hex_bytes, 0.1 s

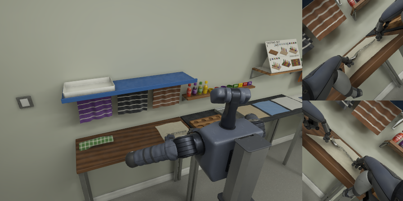R 326 963 1214, -24 91 35, -51 -42 75, 80, tips 15 -1 125, 21 94 126, 4 94 125, -13 95 122, -27 94 107. L 149 964 1146, -4 91 41, 11 42 -90, 80, tips 15 0 124, 24 -94 125, 7 -95 126, -10 -41 66, -22 -39 60. Base. Camera 1816, 0 45 89, 100 1 0

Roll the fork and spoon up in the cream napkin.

8008008008008008002B78008008008008008008008008008008008008008008008057FB80D8008008002A1800800800800800800800800800800800800800800800800800800
